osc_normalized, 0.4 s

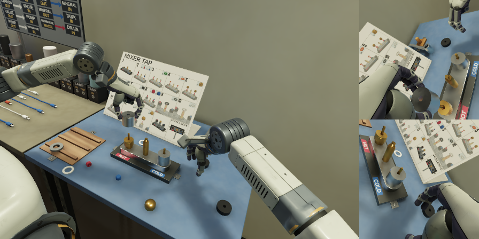R 517 -198 112, 0 0 -100, 76 64 0, 54, tips 15 12 124, 24 81 125, 6 81 125, -10 40 65, -22 39 59. L 536 77 185, 0 0 -100, -76 64 0, 38, tips 15 -19 124, 23 -73 125, 6 -72 126, -10 -43 56, -22 -41 51. Base. Camera 38 -308 576, 79 31 -53, 43 -89 12

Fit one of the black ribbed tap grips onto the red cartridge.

[-0.084, -0.503, -0.192, 0.000, 0.000, 0.000, -0.14, 0.000, 0.000, 0.000, 0.000, 0.000, 0.000, 0.000, 0.000, 0.000, 0.000, 0.000, 0.000, 0.000, 0.000, 0.000, 0.000, 0.002, 0.003, 0.000, 0.000, 0.000, 0.52, -0.007, 0.001, -0.004, 0.005, -0.006, -0.005, 0.000, 0.000, 0.000, 0.000, 0.000, 0.000, 0.000, 0.000, 0.000, 0.000, 0.000, 0.000]
